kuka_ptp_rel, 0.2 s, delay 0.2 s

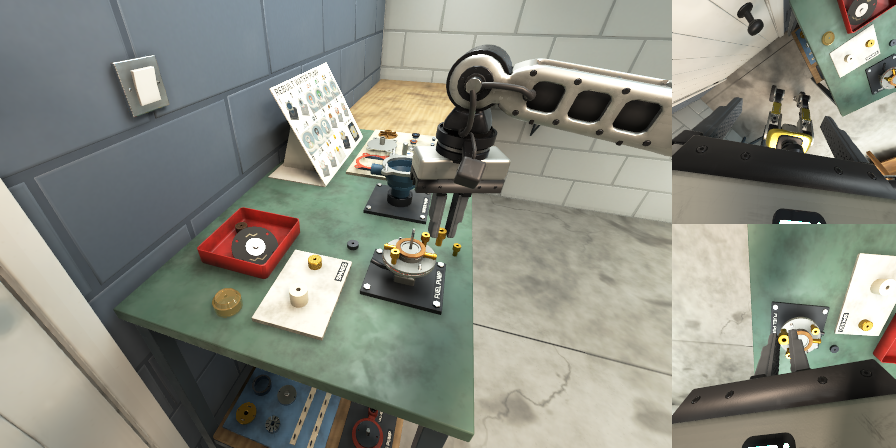R joints 106 72 -97 109 -83 96 -117, 395 -343 177, 0 0 -100, 43 90 0, 14. L joints 157 22 -124 77 -33 104 -137, 380 136 458, 0 0 -100, 0 -100 0, 110. Torso joints 431. Base. Head -25 36. Camera 119 -37 460, 73 -34 -59, -42 -91 0

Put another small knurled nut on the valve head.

R: PTP_REL {A1 -2.94, A2 -0.91, A3 -0.30, A4 -1.22, A5 -2.01, A6 -2.92, A7 -12.60}
R: GRIP(9.5)
